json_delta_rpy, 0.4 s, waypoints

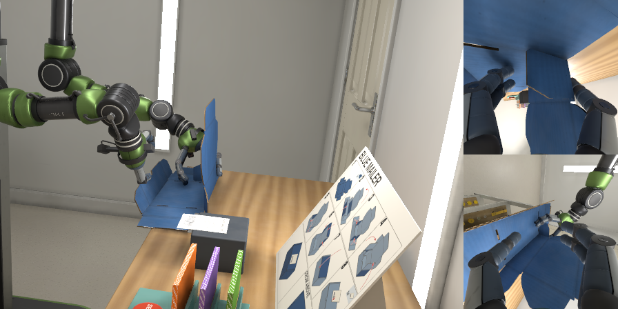R 421 -100 122, 6 88 -46, -17 47 87, 64, tips 0 -41 145, 12 40 147, -12 39 147. L 537 88 38, 39 -62 -68, 91 35 21, 83, tips 0 50 146, 12 -50 147, -12 -49 146. Base. Camera 722 -1307 503, -7 96 -27, 99 10 9

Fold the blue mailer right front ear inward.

{"right": {"position": {"x": -35.9, "y": -30.7, "z": -37.7}, "rotation": {"roll": 9.6, "pitch": -1.4, "yaw": 0.6}, "grip": 0.51, "thumb": {"thumb_x": 0.0, "thumb_y": -0.9, "thumb_z": -0.2}, "index": {"index_x": 0.0, "index_y": 0.3, "index_z": 0.0}, "middle": {"middle_x": 0.0, "middle_y": -0.6, "middle_z": -0.2}}, "left": {"position": {"x": -0.2, "y": -2.5, "z": -6.3}, "rotation": {"roll": 2.0, "pitch": -1.5, "yaw": -0.5}, "grip": 0.63, "thumb": {"thumb_x": 0.0, "thumb_y": -1.7, "thumb_z": 0.5}, "index": {"index_x": 0.0, "index_y": 2.5, "index_z": 0.9}, "middle": {"middle_x": 0.0, "middle_y": -0.2, "middle_z": -0.1}}, "base": {"forward": -0.3, "left": 0.0, "turn_left": 0.0}}
